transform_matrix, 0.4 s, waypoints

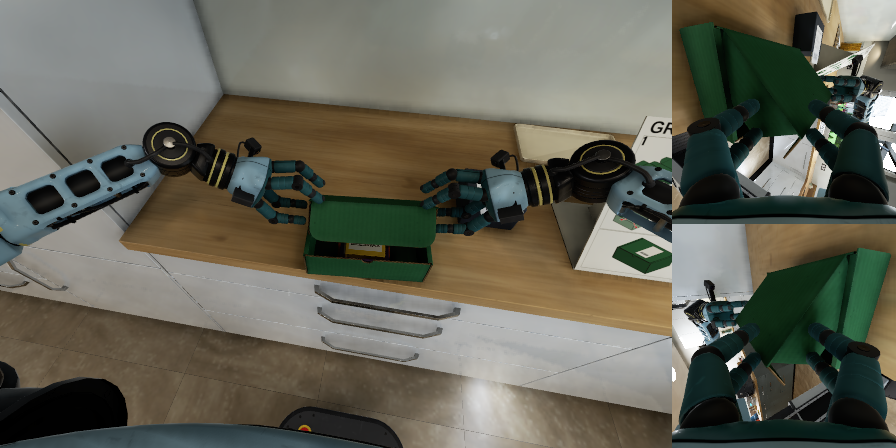R 479 -103 159, -2 86 -50, 1 -50 -86, 50, tips 19 -33 131, 19 33 131, -19 34 131, -19 -35 131. L 458 119 161, 14 -85 -50, 8 -50 87, 50, tips 18 33 131, 19 -33 131, -19 -33 131, -19 34 131. Base. Head 10 54. Camera 126 12 564, 58 10 -81, 17 -99 0
right matrix: 1.000 0.011 -0.017 0.479 0.020 -0.504 0.863 -0.103 0.001 -0.863 -0.504 0.159; gripper: 0.050; thumb: 0.019 -0.033 0.131; index: 0.019 0.033 0.131; middle: -0.019 0.034 0.131; ring: -0.019 -0.035 0.131
left matrix: 0.987 0.076 0.139 0.458 0.158 -0.496 -0.854 0.119 0.004 0.865 -0.501 0.161; gripper: 0.050; thumb: 0.018 0.033 0.131; index: 0.019 -0.033 0.131; middle: -0.019 -0.033 0.131; ring: -0.019 0.034 0.131
base: 0.000 0.000 0.000
head: 0.167 0.936

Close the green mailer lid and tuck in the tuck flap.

right matrix: 0.993 0.114 -0.038 0.476 0.105 -0.672 0.733 -0.108 0.058 -0.732 -0.679 0.153; gripper: 0.055; thumb: 0.019 -0.036 0.131; index: 0.019 0.036 0.131; middle: -0.019 0.037 0.131
left matrix: 0.995 0.009 0.099 0.454 0.079 -0.678 -0.731 0.124 0.060 0.735 -0.675 0.154; gripper: 0.054; thumb: 0.018 0.035 0.131; index: 0.019 -0.036 0.131; middle: -0.019 -0.036 0.131; ring: -0.019 0.037 0.131
head: 0.165 0.936
